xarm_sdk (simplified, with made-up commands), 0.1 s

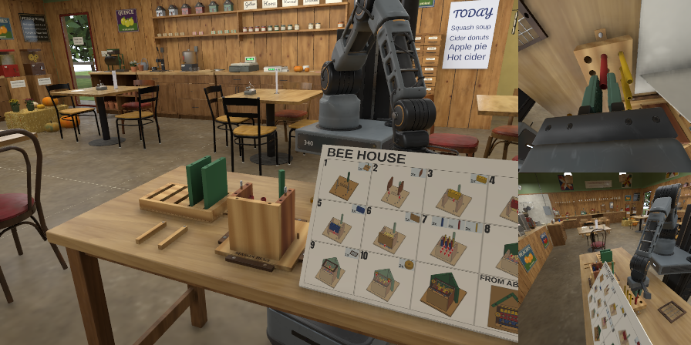R 377 334 129, 0 0 -100, 97 23 0, 12. Base. Camera 1210 562 468, -74 -59 -33, -62 78 -3
arm.set_servo_cartesian([377.2, 334.0, 128.7, -180.0, -0.1, 103.2])
arm.set_gripper_position(110)
base.move(0.0, 0.0, 0.0)

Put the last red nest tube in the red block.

arm.set_servo_cartesian([376.8, 333.2, 150.6, -180.0, -0.1, 103.2])
arm.set_gripper_position(92)
